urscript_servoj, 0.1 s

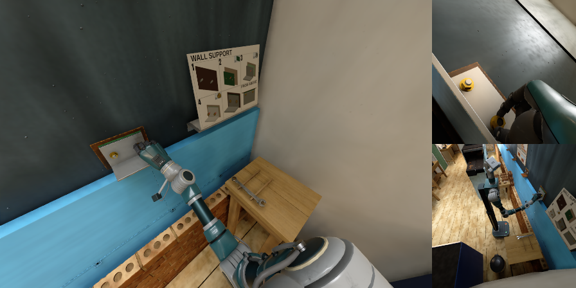R joints 15 -1 -7 96 121 -20 -138, 656 -23 1156, 98 21 -8, -1 38 92, 5, tips 13 32 124, 20 59 125, 6 45 63, -10 43 56, -22 41 51. Torso joints 810. Base. Head -32 40. Camera 125 -46 1541, 65 -40 -64, -53 -85 0
servoj([0.2551, -0.0188, -0.1255, 1.6772, 2.1183, -0.3449, -2.4051])
rq_move(243)
set_thumb([0.013, 0.032, 0.124])
set_index([0.020, 0.059, 0.125])
set_middle([0.006, 0.045, 0.063])
set_ring([-0.010, 0.043, 0.056])
set_little([-0.022, 0.041, 0.051])
set_torso([0.810])
set_base([0.000, 0.000, 0.0000])
set_head([-0.5561, 0.6982])

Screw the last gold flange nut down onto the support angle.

servoj([0.2553, -0.0209, -0.1288, 1.6761, 2.1131, -0.3424, -2.4109])
rq_move(255)
set_thumb([0.021, 0.055, 0.116])
set_index([0.020, 0.038, 0.116])
set_little([-0.021, 0.040, 0.052])
set_base([0.000, 0.000, 0.0005])
set_head([-0.5547, 0.6981])
